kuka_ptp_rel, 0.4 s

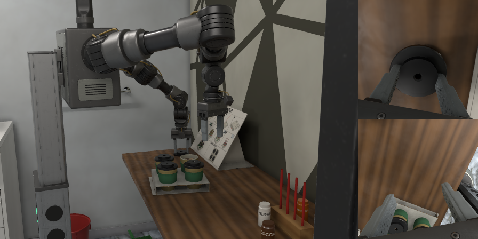R joints 110 50 -120 128 -71 1 51, 414 -330 286, 0 0 -100, -91 -41 0, 70. L joints 73 27 -124 47 -47 15 9, 587 402 22, -1 -1 -100, 93 -36 0, 54. Torso joints 886. Base. Camera -184 -1546 614, 36 91 -20, 93 -37 -1

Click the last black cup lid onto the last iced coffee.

R: PTP_REL {A1 0.02, A2 0.11, A3 -0.01, A4 0.07, A5 0.00, A6 -0.03, A7 -0.04}
R: GRIP(70.8)
L: PTP_REL {A1 7.19, A2 5.25, A3 3.18, A4 15.11, A5 -5.96, A6 -6.36, A7 4.43}
L: GRIP(43.9)
